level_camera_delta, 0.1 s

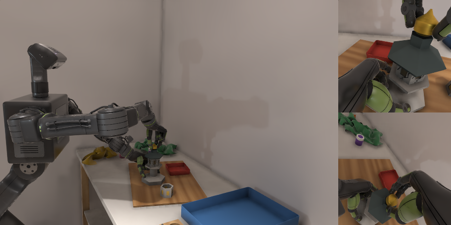R -60 383 1179, -2 100 2, 59 0 81, 22, tips 15 28 124, 24 66 125, 5 65 125, -10 42 57, -22 41 52. L -74 530 1197, 45 74 -50, -75 2 -66, 48, tips 21 -4 124, 18 -90 125, 6 -44 73, -10 -41 64, -21 -39 58. Base. Camera 569, 1 18 98, 100 -3 0

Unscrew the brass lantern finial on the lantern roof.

R499501500499539501506t500497500i500504500m500504500r500500500l501500500 L498510500501500502496t494497500i497504500m500500499l500500500 B500500500
